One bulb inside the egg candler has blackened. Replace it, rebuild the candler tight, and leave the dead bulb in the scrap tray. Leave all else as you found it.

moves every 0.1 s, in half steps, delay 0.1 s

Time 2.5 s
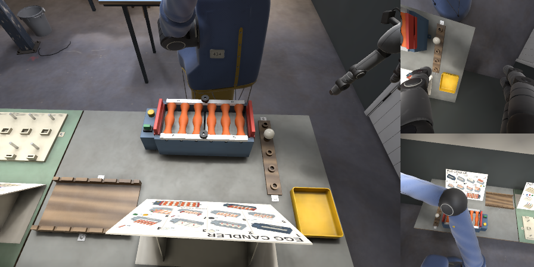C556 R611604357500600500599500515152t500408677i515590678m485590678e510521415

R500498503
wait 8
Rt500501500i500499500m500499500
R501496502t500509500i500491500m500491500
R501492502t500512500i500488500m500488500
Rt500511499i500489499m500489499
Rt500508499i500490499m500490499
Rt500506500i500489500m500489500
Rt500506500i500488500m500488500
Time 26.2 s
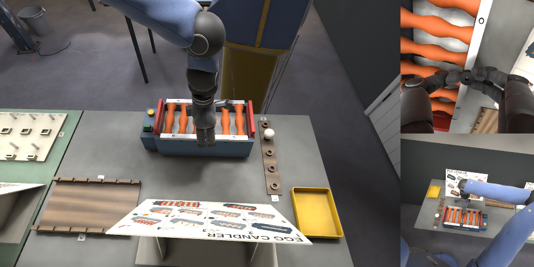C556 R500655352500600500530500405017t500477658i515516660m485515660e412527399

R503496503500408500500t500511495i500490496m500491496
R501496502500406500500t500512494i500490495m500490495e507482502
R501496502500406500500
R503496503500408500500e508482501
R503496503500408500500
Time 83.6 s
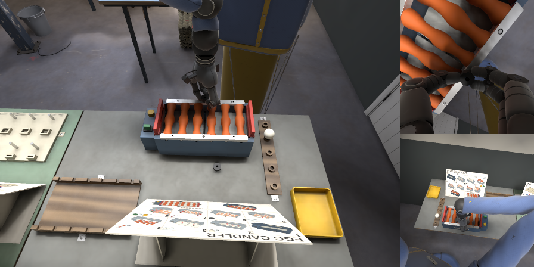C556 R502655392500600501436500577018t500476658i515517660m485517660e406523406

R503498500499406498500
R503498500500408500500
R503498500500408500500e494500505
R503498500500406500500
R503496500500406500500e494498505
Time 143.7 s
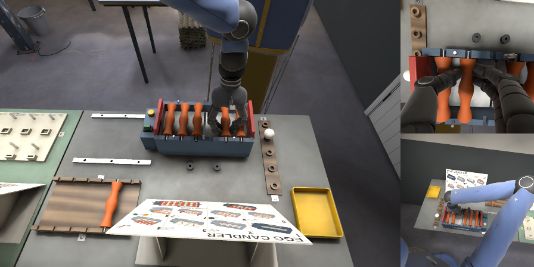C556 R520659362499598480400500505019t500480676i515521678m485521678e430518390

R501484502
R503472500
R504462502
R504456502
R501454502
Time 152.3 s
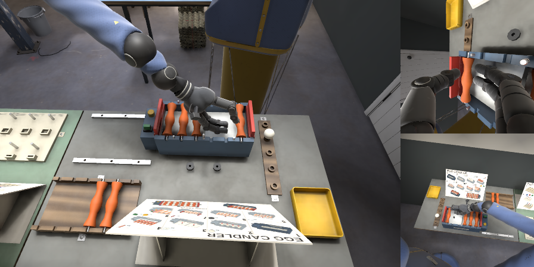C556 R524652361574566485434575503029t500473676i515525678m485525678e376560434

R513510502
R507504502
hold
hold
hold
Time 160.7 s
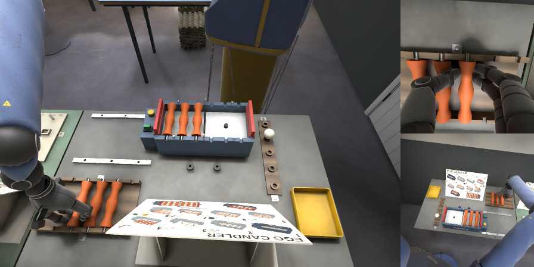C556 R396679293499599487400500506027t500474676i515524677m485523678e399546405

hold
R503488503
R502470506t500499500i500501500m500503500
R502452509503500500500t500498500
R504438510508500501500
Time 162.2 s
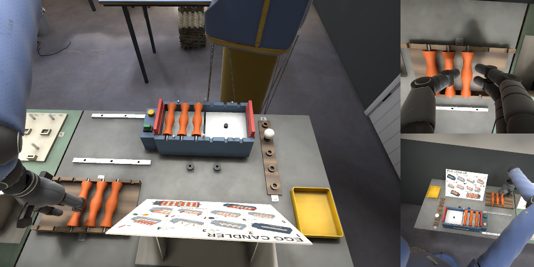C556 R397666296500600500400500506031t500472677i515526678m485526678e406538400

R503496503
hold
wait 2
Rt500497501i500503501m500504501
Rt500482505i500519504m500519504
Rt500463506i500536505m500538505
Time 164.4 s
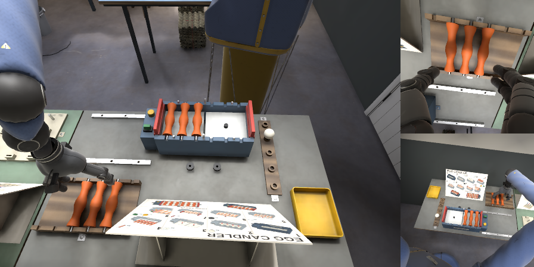C556 R412655316499600499400499495112t500429677i515563678m485563678e395524418

R553462565503490500500t500508500i500488500m500488500
R552462566503490500500t500509500i500488500m500488499
R556464565502488499500t500509500i500488494m500488494
R558468564503488497500t500509500i500488488m500488488
R562470560503490497500t500509499i500488483m500487484
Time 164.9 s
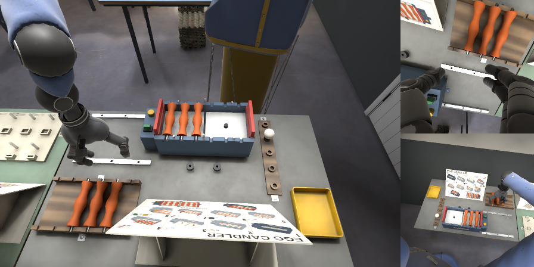C556 R427646334499600499401499484079t500442677i515543675m485543674e391516429

R568474555502490499500t500509498i500489488m500489488e500478516
R573476551503488500500t500512492i500490494m500490494
R576478548503488500500t500512487i500490498m500491498
R579484543502488499500t500512485i500494500m500495500
R581488538502488499500t500511490i500495500m500495500
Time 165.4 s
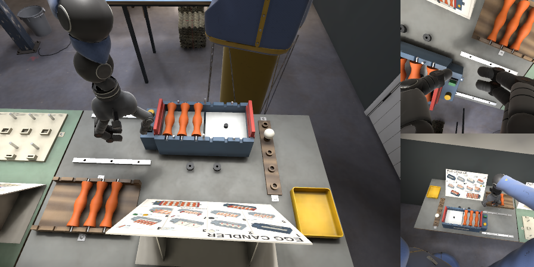C556 R446640348499600499404499474044t500460666i515526660m485526660e392510432

R584490533502490499500t500508495
R587492530502490499500t500506499e525490473
R587494528502490499500t500505500e529490470
R589496526502490499500t500506500e529494467
R589496526502488499500t500505499i500498499m500498499e530498464
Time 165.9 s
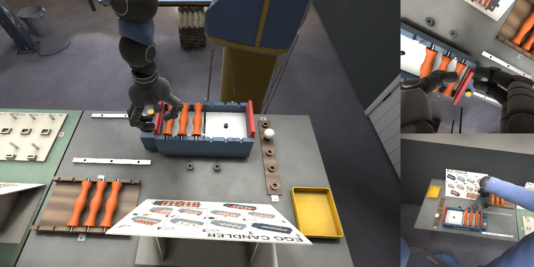C556 R469638356499600500407499464028t500472659i515523660m485523660e400506424

R586496526502488499500t500503500i500499500m500499500e532494464
R586496526502490499500t500502499i500497499m500497499e537492463
R587494528502490499500t500501500i500501500m500501500
R589494526500490500500
R586496526499488498500t500500501
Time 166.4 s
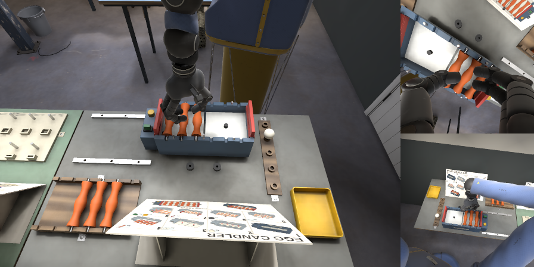C556 R493637363499600500411499455023t500476658i515522660m485521660e412503412

R586496526500488497500
R586498526502490499500e550496460
R585506525502490499500e557498456
R579518524500490500500
R554536517500494500500
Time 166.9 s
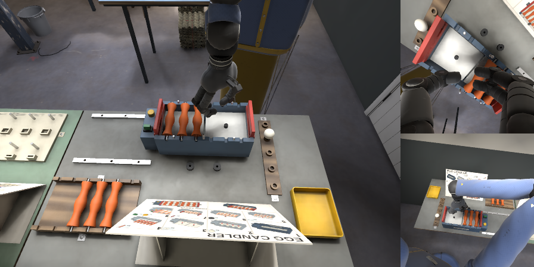C556 R516638369499600500416500446024t500476659i515523660m485523660e428502400

R529548509502496499500
R511542504500498497500
R503528503
R503512503
R505504503
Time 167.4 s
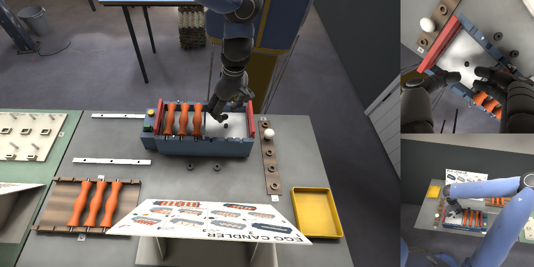C556 R521649371500600500418500443024t500476659i515523660m485523660e430509394

R504500502
hold
hold
hold
hold
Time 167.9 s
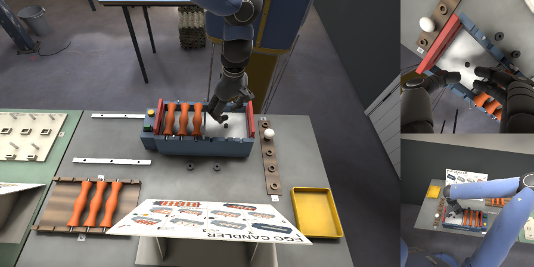C556 R522649371500600500418500443024t500476659i515523660m485523660e430509394

R503520500
R503542500e504530483
R503556500e507538478
R501558502
R501552502
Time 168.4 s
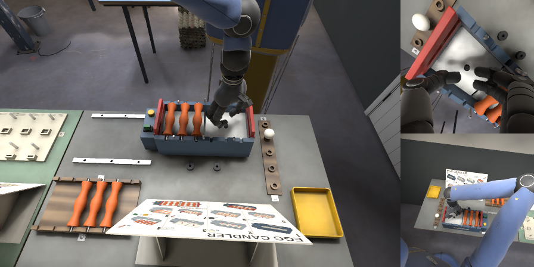C556 R522661371500600501418500443024t500476659i515523660m485523660e432517389

R501542502
R503532503
R503522503
R503510500
R503502500
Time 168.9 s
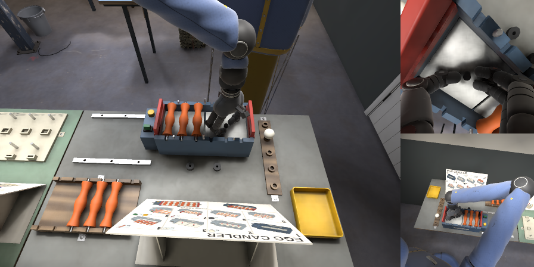C556 R522669371500600501418500443024t500477659i515523660m485523660e432524386

Rt500499500
hold
Rt500504500i500496500m500496500
hold
Rt500504500i500496500m500496500
Rt500503500i500496500m500496500
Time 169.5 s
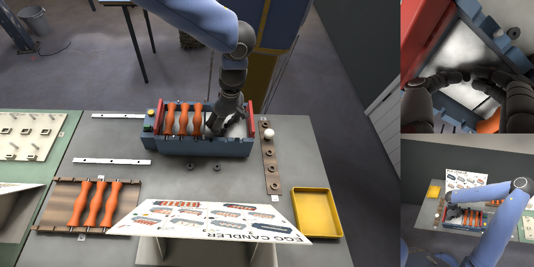C556 R522669371500600500418500443016t500480658i515519659m485519660e432524386

Rt500498500i500496500m500496500
Ri500496500m500496500
Ri500496501m500496501
Ri500496501m500496501
Ri500496501m500496501
Ri500495500m500495500
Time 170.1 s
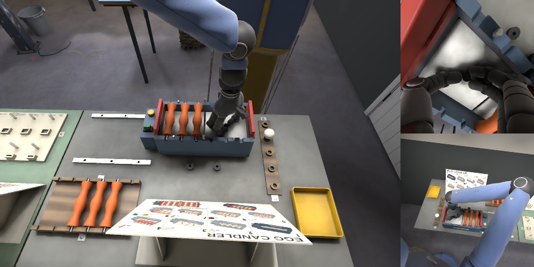C556 R521669371500600500418500443011t500478658i515511660m485511660e432524386

Ri500495500m500495500
Rt500503500i500499500m500499500
Rt500506499i500498499m500498499
Rt500508497i500497498m500497498
R501498502t500507497m500496498
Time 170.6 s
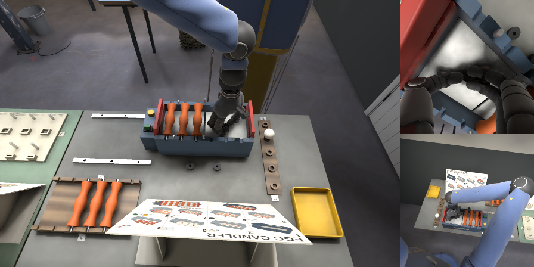C556 R522669371500600500418500443003t500483658i515508659m485508659e432524386

R501486502t500507497i500496498m500495498
R501474502i500495498
R496464501m500495498
R493456501t500506497e487466522
R496442501
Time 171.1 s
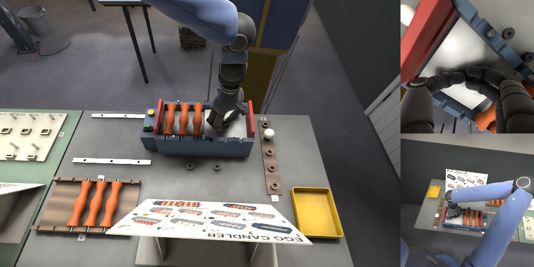C556 R520662371500600500418500443001t500484658i515507659m485507660e431518389

R501428502i500495498m500495497
R501422502
R489424502
R449444502e451464556
R409470505e421482571
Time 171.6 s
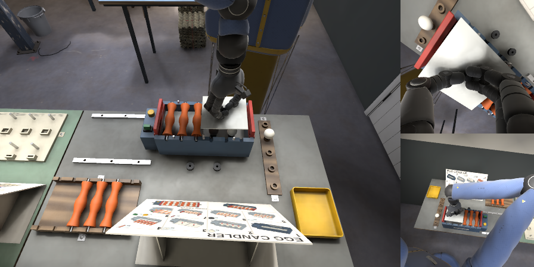C556 R512643371500600500418500443000t500484658i515506659m485507659e424505400

R385486507e406498581
R379494507
R383496506
R388498505e422514581
R398496504e435510575
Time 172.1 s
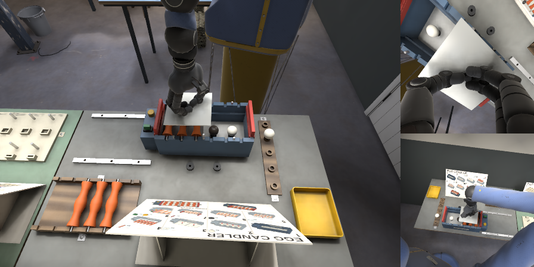C556 R479643373501600500418501443000t500484658i515506659m485507659e399507424

R412496505e446510566
R430498505e459512551
R447498503e470510539
R473496502
hold
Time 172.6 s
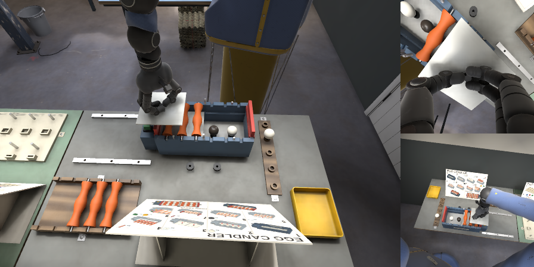C556 R464642374501600500418501443000t500484658i515506659m485507659e389509437

R503496500
hold
hold
hold
R483498499500518500500
R461496497500540500500
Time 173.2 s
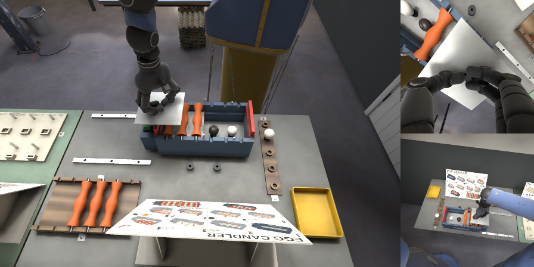C556 R463642374500600500417500445000t500484658i515506659m485507659e389509438

R438496498500560500500
R419496498498576501500e462522554
R407498496498586501500e462524560
R405496495500590503500e462528557
R403496494501592502500e465530554
